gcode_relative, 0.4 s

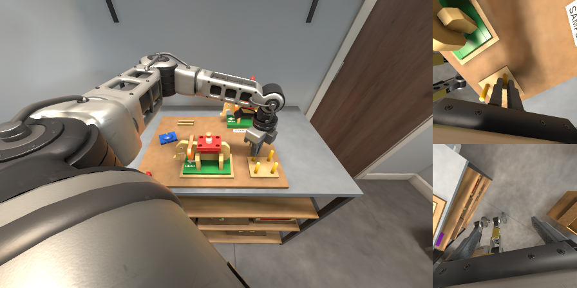R 368 -285 1159, 0 0 -100, 0 -100 0, 110. L 450 199 929, 0 0 -100, 100 -3 0, 11. Base. Head 44 45. Camera 99 57 1320, 51 49 -71, 69 -72 0

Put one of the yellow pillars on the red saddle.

T2 G91 G1 X-13.8 Y14.6 Z75.9 A-0.3 B0.3 C2.8 S0.0
